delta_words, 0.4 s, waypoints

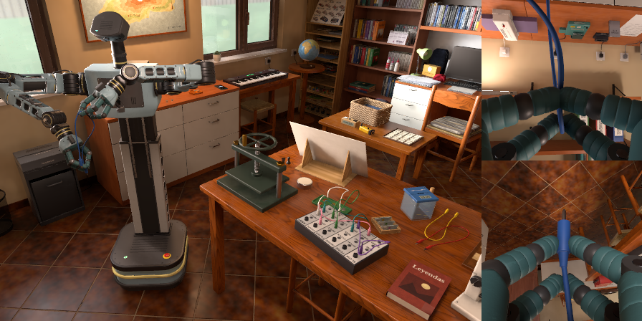R -615 677 1215, 53 76 -36, 66 -12 74, 5, tips 19 -9 131, 19 12 131, -19 5 130, -19 -5 130. L -539 443 1151, -58 50 -64, 74 0 -67, 0, tips 19 4 109, 19 -7 109, -19 -6 129, -19 7 129. Base. Camera 1730, 0 47 88, 100 0 0

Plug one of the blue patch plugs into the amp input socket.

R right 0 close 5t500515493i500475486m500480488r500520488 L right 0t500486488i500521478m500503499r500496499 B507497510
